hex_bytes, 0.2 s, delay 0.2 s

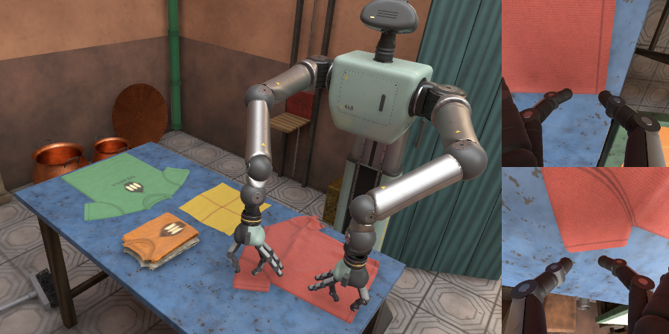R 39 855 908, -3 95 -30, 99 -1 -14, 33, tips 0 -27 145, 23 102 129, 0 25 146, -23 102 129. L 320 865 808, 1 100 1, 81 0 -59, 34, tips 0 27 145, 23 -101 131, 0 -25 147, -23 -98 133. Base. Camera 1716, 3 48 87, 100 -6 0

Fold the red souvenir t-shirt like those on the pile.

7DC8168417EA7EE80FBB38008008008008008008008008008008008007E37F982C8037ED7EABA8800800800800800800800800800800818818800800800
